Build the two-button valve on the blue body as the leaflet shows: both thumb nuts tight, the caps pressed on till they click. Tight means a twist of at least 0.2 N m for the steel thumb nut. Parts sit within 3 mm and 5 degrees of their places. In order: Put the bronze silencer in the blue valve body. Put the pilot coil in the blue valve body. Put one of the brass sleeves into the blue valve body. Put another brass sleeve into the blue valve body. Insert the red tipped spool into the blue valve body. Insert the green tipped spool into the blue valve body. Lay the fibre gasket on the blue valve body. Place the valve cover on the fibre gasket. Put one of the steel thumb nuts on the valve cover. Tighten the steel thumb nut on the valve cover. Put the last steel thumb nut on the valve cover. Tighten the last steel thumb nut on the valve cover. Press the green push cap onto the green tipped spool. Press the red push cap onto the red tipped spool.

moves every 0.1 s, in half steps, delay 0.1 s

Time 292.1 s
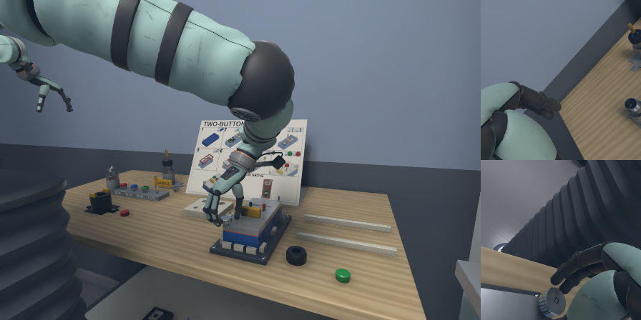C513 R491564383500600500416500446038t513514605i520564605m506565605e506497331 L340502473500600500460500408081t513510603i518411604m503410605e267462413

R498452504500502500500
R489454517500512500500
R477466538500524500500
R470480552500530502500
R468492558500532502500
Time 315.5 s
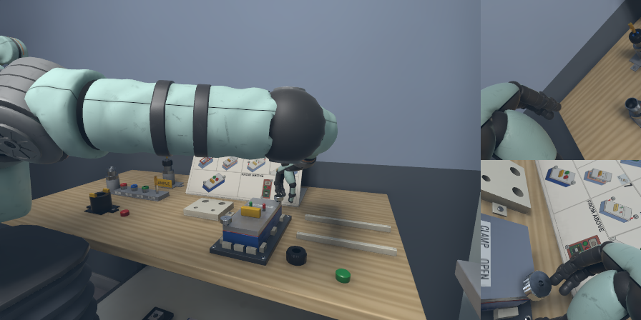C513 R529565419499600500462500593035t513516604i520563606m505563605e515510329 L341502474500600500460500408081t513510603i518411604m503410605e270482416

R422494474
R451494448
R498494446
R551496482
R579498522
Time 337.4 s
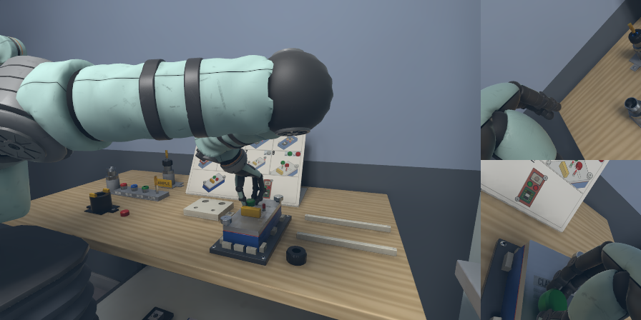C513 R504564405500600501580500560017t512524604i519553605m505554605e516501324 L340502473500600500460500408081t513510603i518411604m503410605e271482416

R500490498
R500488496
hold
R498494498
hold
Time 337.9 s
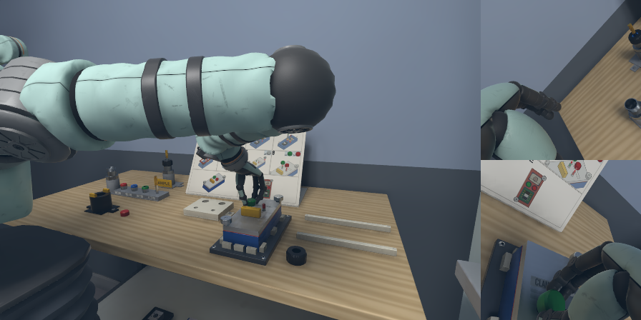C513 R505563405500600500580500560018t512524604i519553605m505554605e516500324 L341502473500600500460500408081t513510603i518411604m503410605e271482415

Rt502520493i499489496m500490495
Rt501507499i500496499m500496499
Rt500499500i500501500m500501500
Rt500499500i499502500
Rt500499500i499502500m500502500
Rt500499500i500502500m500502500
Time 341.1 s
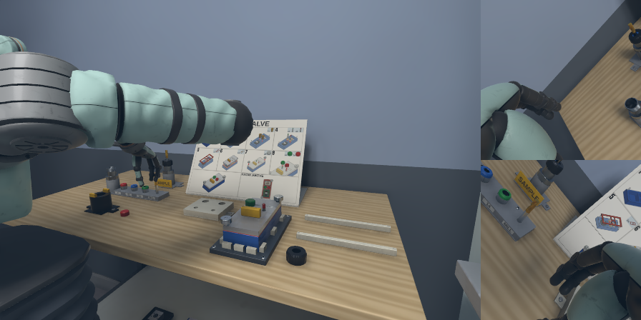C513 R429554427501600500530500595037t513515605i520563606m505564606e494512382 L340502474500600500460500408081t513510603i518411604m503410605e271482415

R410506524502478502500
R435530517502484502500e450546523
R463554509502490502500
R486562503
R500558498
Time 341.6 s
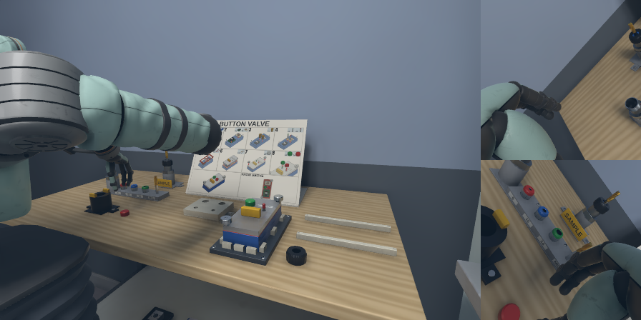C513 R408561433501600499514501599037t513515605i520563606m505564606e478520392 L340502474500600500460500408081t513510603i518411604m503410605e270481415

R504544496
R502530496
R500514498
hold
hold
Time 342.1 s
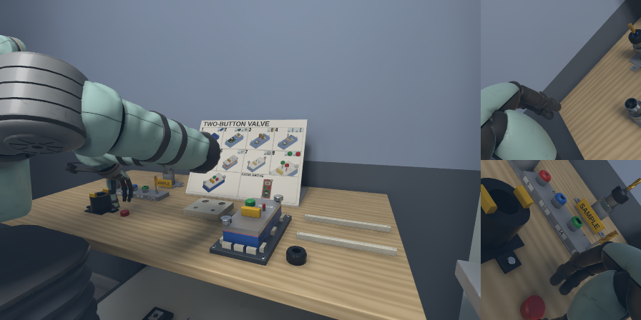C513 R408572433500600500514500599037t513515605i520563606m505564606e477529390 L340502473500600500460500408081t513510603i518411604m503410605e270481415

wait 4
R502496498
hold
hold
R502512500t500498500i500502500m500502500
R502526502
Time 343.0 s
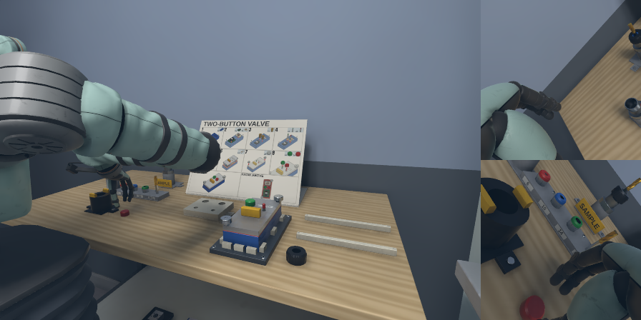C513 R408572433500600500514500599037t513515605i520564606m505564606e478528389 L340502473500600500460500408081t513510603i518411604m503410605e270481415

R500528502
R500526502
R500522500
R502516498
hold
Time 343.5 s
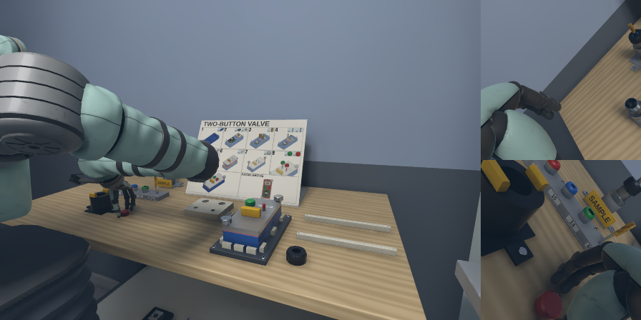C513 R408580434500600500514500599040t512513605i520565606m505566606e477533388 L340502474500600500460500408081t513510603i518411604m503410605e270481415

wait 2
R500498498t500506500i500494500m500494500
hold
Rt500506500i500494500
Rt500506500i500494500m500494500
Rt500505500i500494500
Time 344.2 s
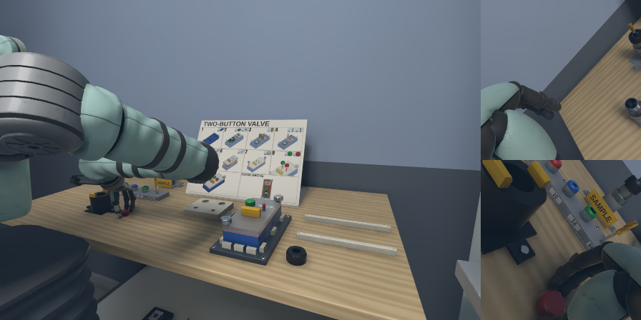C513 R408581434500600500514500599030t513518605i520560606m505561605e477534388 L340502474500600500460500408081t513510603i518411604m503410605e270481415

Rt500505500i500494500m500494500
Rt500506500i500494500m500494500
Rt500502499i500498499m500499499
Rt501512497i499495498m500495498
Rt502523492i498490496m500491496
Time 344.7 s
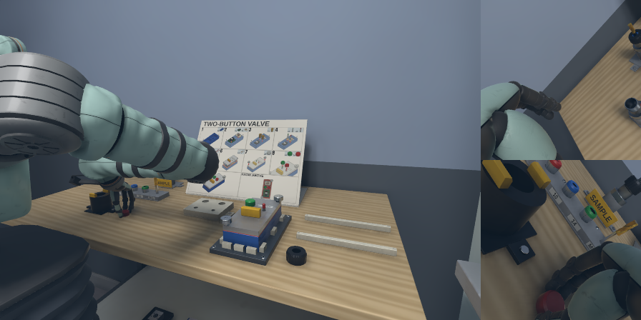C513 R408581434500600500514500599021t512521605i521553606m505555606e477534388 L340502473500600500460500408081t513510603i518411604m503410605e270481415

Rt503529488i497487495m500488494
Rt503527489
R500486496500498500500t503527489i498486495m499486494
R500466496
R502442498i498486495
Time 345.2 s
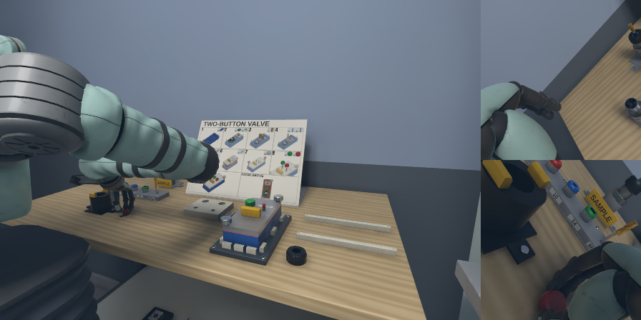C513 R408580434500600500513500599018t513524604i520553605m506555605e477533388 L340502474500600500460500408081t513510603i518411604m503410605e270481415

R500418498500498500500
R508406495500496500500t503523491i497490496m500486494
R527406490500494498500t503525490i497490496m500485493
R551426482500494498500
R580460472500494500500
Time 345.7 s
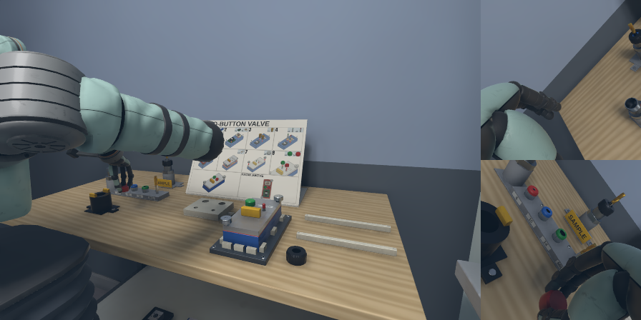C513 R411559434500600500510500599016t513525604i520550605m505556605e481521390 L340502474500600500460500408081t513510603i518411604m503410605e270481415

R597486467500494500500m499485494
R601496465498494500500
R603498467498494500500
R601498467500494500500
R599498467500494500500
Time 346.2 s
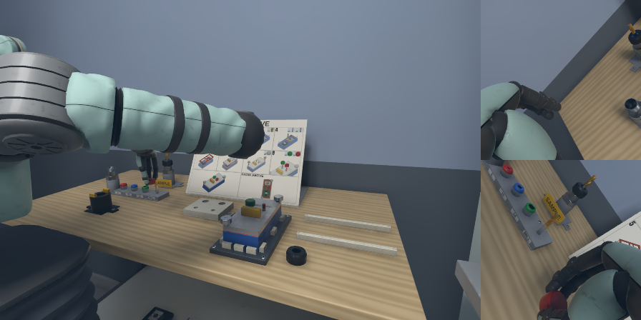C513 R436554426500600500504500600016t513525604i520551605m505555605e502517369 L341502473500600500460500408081t513510603i518411604m503410605e270481415

R599498467500494498500
R601498467498494498500
R601498467498494500500
R599498467500494500500
R599498467500494500500
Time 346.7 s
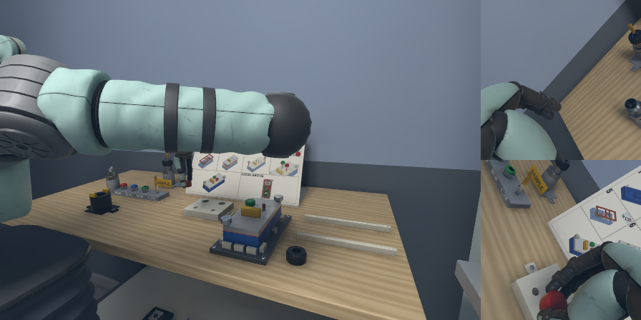C513 R464554417500600500498500600016t513525604i520551605m505555605e515510339 L340502473500600500460500408081t513510603i518411604m503410605e270481415

R601498467500494500500
R599498467500494498500
R599496467500494498500
R599496467500494500500
R592498468500494500500
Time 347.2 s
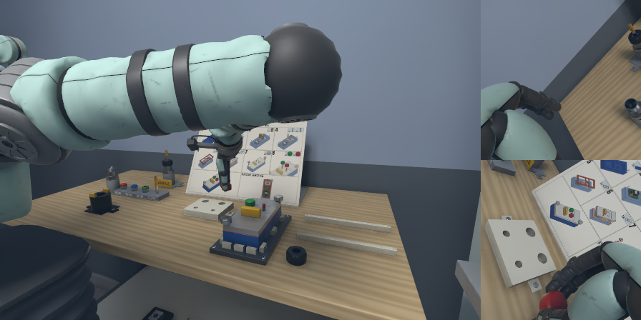C513 R492554408500600500492500600016t513525604i520551605m505555605e514495316 L341502473500600500460500408081t513510603i518411604m503410605e270482415

R584500472500494498500
R566506479
R541514485
R523520490498498500500
R508522495
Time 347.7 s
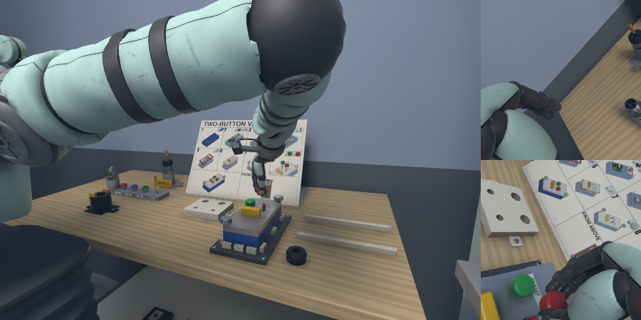C513 R512556402500600500488500599016t513525604i520551605m505555605e512490309 L341502473500600500460500408081t513510603i518411604m503410605e271482415

R502518498500500498500t501519494i499492498m500488495
Rt500518494m500489495
hold
hold
hold
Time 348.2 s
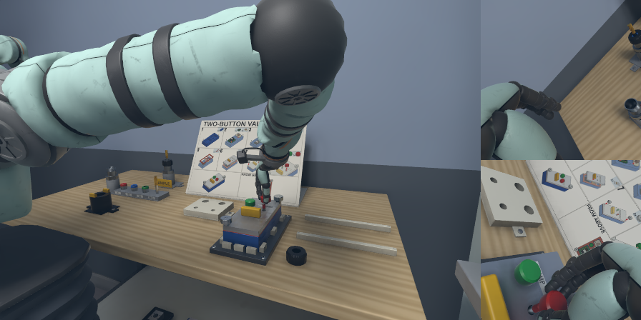C513 R513560401500600500488500599017t512524604i521551605m505555605e513492310 L341502473500600500460500408081t513510603i518411604m503410605e271482415

hold
R496498498
hold
R498496498
hold
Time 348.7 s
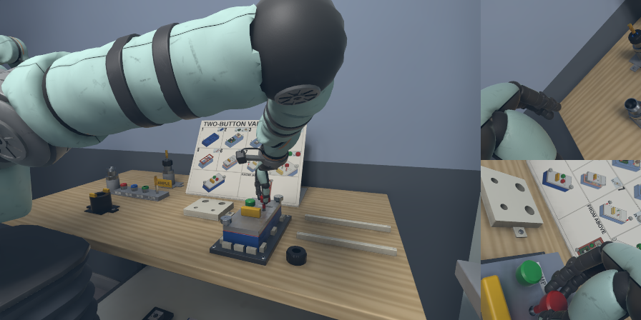C513 R513560401501600500488500599017t511524604i521551605m505556605e513492310 L341502473500600500460500408081t513510603i518411604m503410605e271482415

Rt503518494
hold
R494500498
R490502495
R492506495
R496510498
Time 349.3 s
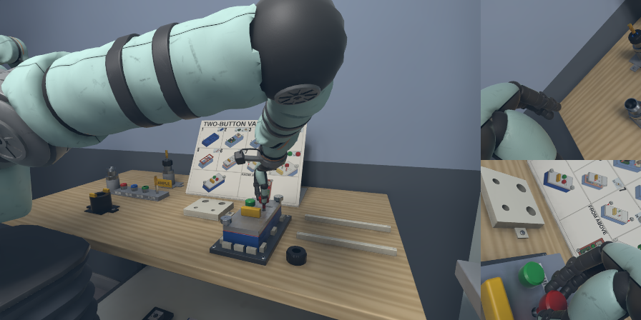C513 R512560401501600500487500599017t513524604i521551605m505555605e513492310 L341502473500600500460500408081t513510603i518411604m503410605e271482415

R498514498
R500514498
R500512498
R500512498t501520493i498492497
R500512498t502522492i498490496m500488495
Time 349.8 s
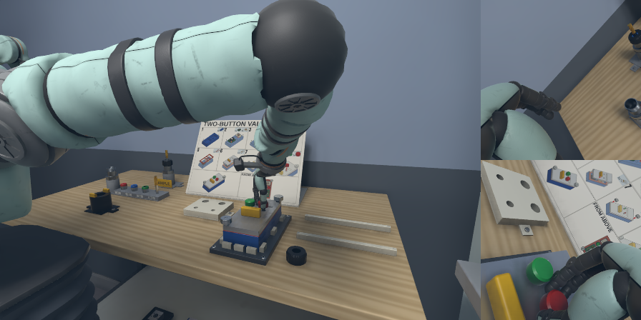C513 R512564401501600500488500599017t513524604i521551605m505555605e513494310 L340502473500600500460500408081t513510603i518411604m503410605e271482415

Rt502525491i498490496m500486495
R500504496t503526489i498490496
R500496496
R500492498t502526490m499486494
R498488498
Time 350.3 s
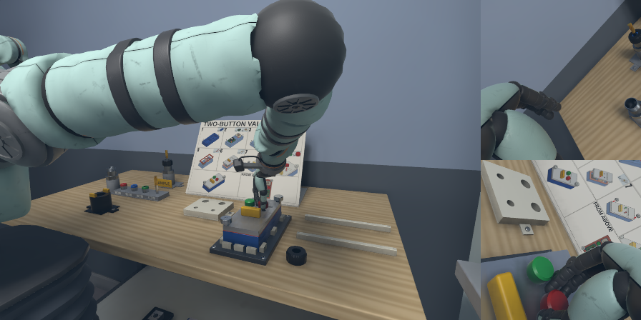C513 R512564401501600500488500599016t513525604i521551605m505555605e513494310 L340502473500600500460500408081t513510603i518411604m503410605e271482416

R498488498t502522492i497491497m500486494
Rt501518494i498493498m501488495
R498492498t502520493i498491497m500487494
Rt502523491i498489496m500486494
Rt502519494i498491497m500489496
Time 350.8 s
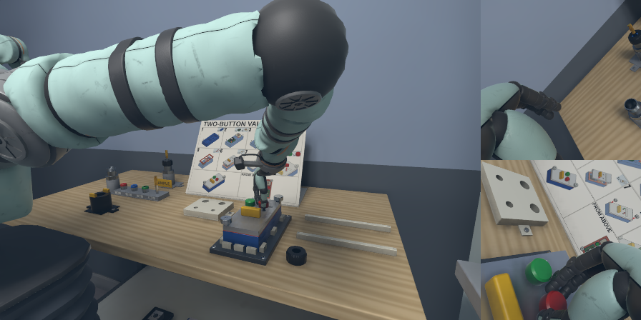C513 R512563401500600500488500599017t512524604i520551605m505555605e513493310 L341502473500600500460500408081t513510603i518411604m503410605e270481415

Rt500506499i499497500m500496499
Rt500499500i500501500m500501500
Rt500499500i500501500
Rt500499499i500502499m500502499
Rt500498500i500503500m500502500
Rt500495500i500507500m500505500
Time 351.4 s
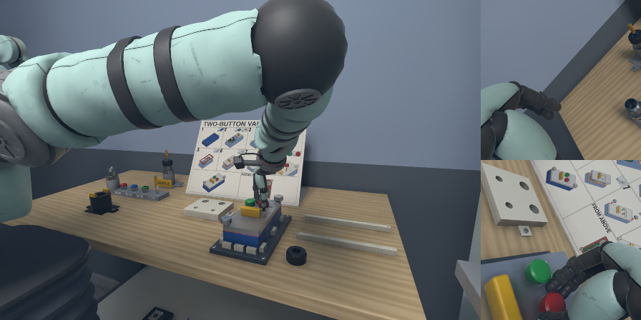C513 R512563401501600500488500599021t512522605i521553605m505558606e513493310 L341502473500600500460500408081t513510603i518411604m503410605e270481415

Rt500493500i500509500m500507500
Rm500504500
hold
Ri499502500
hold
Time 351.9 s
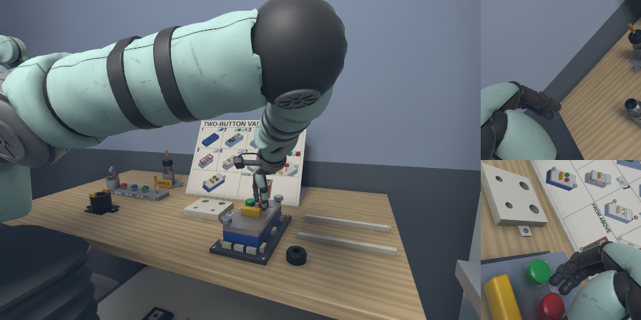C513 R512563401501600500488500599036t512515604i520563605m505564606e513493310 L341502473500600500460500408081t513510603i518411604m503410605e271482415

R498494498
R498482498
R500466496
R501452490
R499442480
R503442460
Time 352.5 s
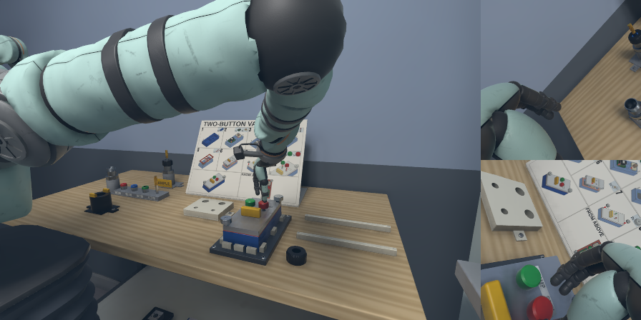C513 R512556400501600500488500599037t512515604i520564605m505564606e512488308 L341502473500600500460500408081t513510603i518411604m503410605e271482415

R506446446
R505458452
R503472464500500502500
R501486482
hold
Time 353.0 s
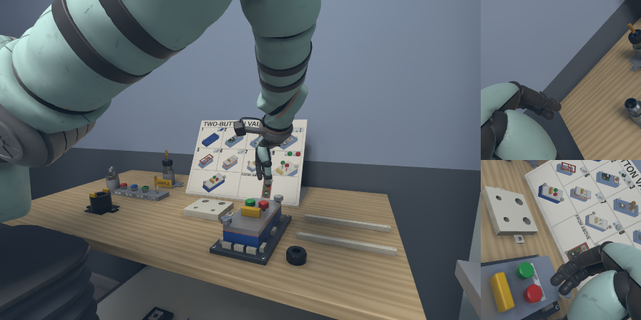C513 R513544389501600500488500599037t512515604i520564605m505564606e503471301 L340502473500600500460500408081t513510603i518411604m503410605e271482415

R502498498
hold
hold
hold
hold
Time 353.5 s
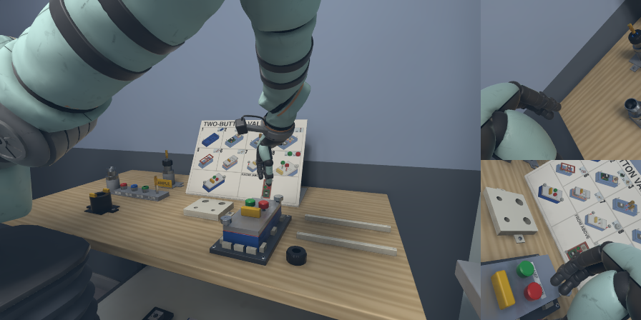C513 R514544389500600500488500599037t512515604i520564605m505564606e503471301 L341502473500600500460500408081t513510603i518411604m503410605e271482416

hold
hold
hold
hold
hold
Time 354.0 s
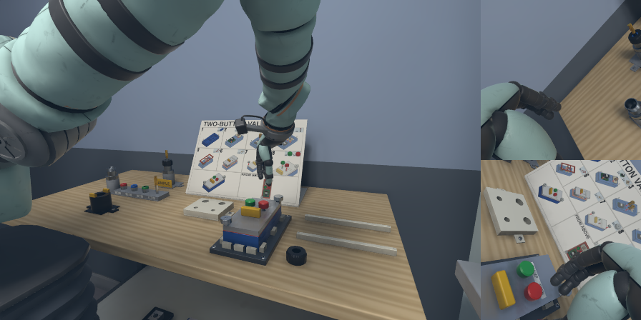C513 R514544389500600500488500599037t512515604i520564605m505564606e503471301 L341502473500600500460500408081t513510603i518411604m503410605e271482416

hold
hold
hold
hold
hold
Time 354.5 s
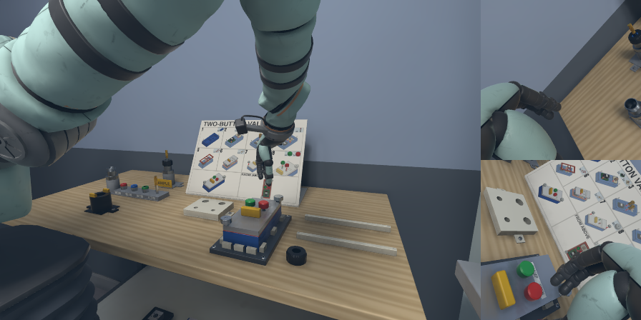C513 R513544389500600500488500599037t512515604i520564605m505564606e503471301 L341502473500600500460500408081t513510603i518411604m503410605e271482416

done
